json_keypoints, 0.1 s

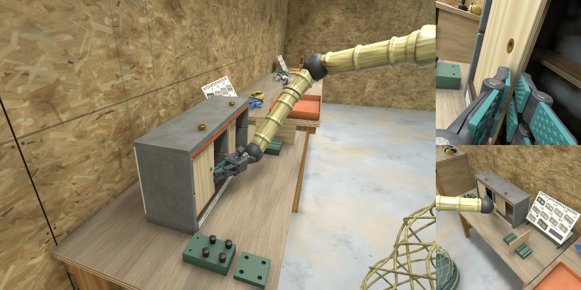R 848 -150 130, 60 80 -5, 80 -60 1, 9. Base. Camera 703 652 632, 15 -90 -42, -99 -16 -1
{"arm": {"points": [776.6, -246.4, 136.4, 836.6, -141.7, 130.0, 859.5, -158.7, 130.4]}, "base": [0.0, 0.0, 0.000]}

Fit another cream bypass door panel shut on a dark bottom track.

{"arm": {"points": [780.3, -245.9, 134.7, 844.8, -144.4, 128.5, 860.8, -156.5, 129.1]}}
